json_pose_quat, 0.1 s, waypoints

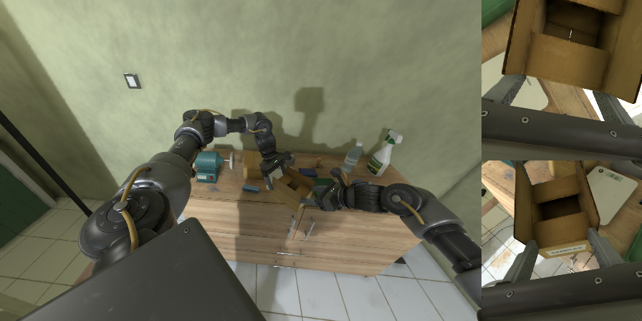R 586 231 955, 3 78 -62, 100 3 9, 72. L 585 379 919, 12 -42 -90, -99 -5 -11, 97. Camera 106 68 1438, 51 62 -59, 77 -63 0
{"right": {"position": [0.586, 0.231, 0.955], "rotation": [0.281, -0.612, -0.662, -0.331], "gripper": 0.072}, "left": {"position": [0.585, 0.379, 0.919], "rotation": [0.110, 0.699, -0.679, 0.195], "gripper": 0.097}}

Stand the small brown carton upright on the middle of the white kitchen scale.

{"right": {"position": [0.587, 0.183, 0.983], "rotation": [0.260, -0.633, -0.673, -0.281]}, "left": {"position": [0.596, 0.392, 0.916], "rotation": [0.110, 0.704, -0.674, 0.194], "gripper": 0.092}}
